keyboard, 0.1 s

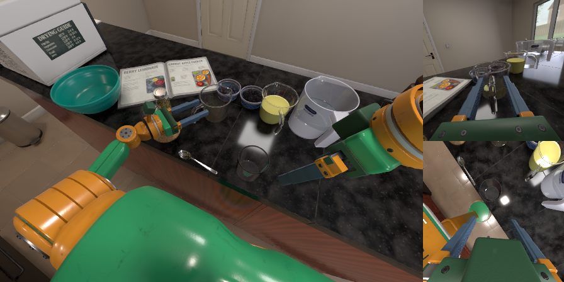R 165 261 106, -13 98 16, 91 5 42, 80. L -37 380 366, 84 6 54, 54 0 -84, 45. Camera 459, 0 85 53, 100 0 0

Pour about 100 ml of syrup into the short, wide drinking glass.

L> x40
